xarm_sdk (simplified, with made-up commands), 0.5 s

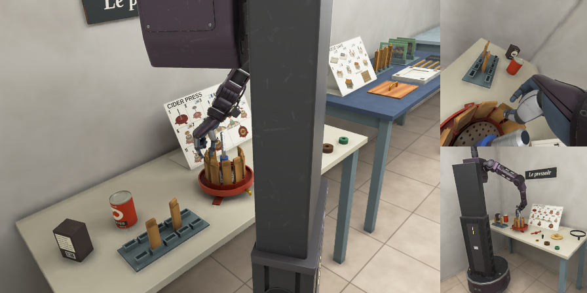R 219 -339 140, -8 16 -98, 75 66 4, 9, tips 12 24 105, 13 54 105, 5 36 62, -8 34 55, -18 33 50. Base. Camera -186 537 670, 33 -82 -47, -94 -34 -8
arm.set_servo_cartesian([218.7, -339.2, 139.8, 177.5, -9.8, 132.0])
arm.set_gripper_position(90)
arm.move_thumb(12.2, 24.2, 104.7)
arm.move_index(12.8, 54.5, 105.4)
arm.move_middle(5.4, 36.2, 61.9)
arm.move_ring(-8.2, 34.3, 54.9)
arm.move_little(-18.2, 33.2, 49.6)
base.move(0.0, 0.0, 0.0)

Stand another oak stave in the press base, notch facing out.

arm.set_servo_cartesian([223.2, -297.0, 172.5, 177.2, -10.1, 149.2])
arm.set_gripper_position(91)
arm.move_thumb(12.3, 24.3, 104.7)
arm.move_index(12.0, 54.5, 105.6)
arm.move_middle(5.4, 35.8, 61.7)
arm.move_ring(-8.2, 34.3, 54.3)
arm.move_little(-18.0, 33.2, 49.6)
base.move(0.0, 0.1, 0.0)
